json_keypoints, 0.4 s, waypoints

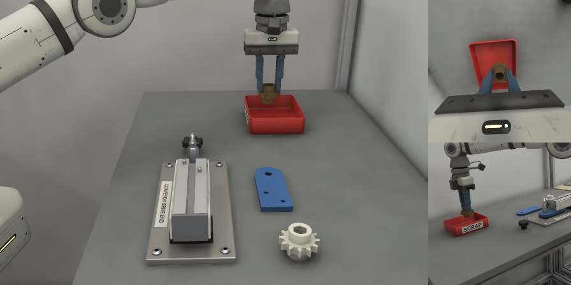R 561 544 92, 0 0 -100, -98 -22 0, 29. Camera 627 -390 397, -18 88 -43, 98 20 -1
{"arm": {"points": [560.8, 543.3, 212.2, 585.2, 548.8, 92.3, 537.5, 538.2, 92.0]}}

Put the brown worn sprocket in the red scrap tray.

{"arm": {"points": [561.3, 543.6, 197.2, 571.6, 546.0, 77.2, 551.8, 541.6, 77.2]}}
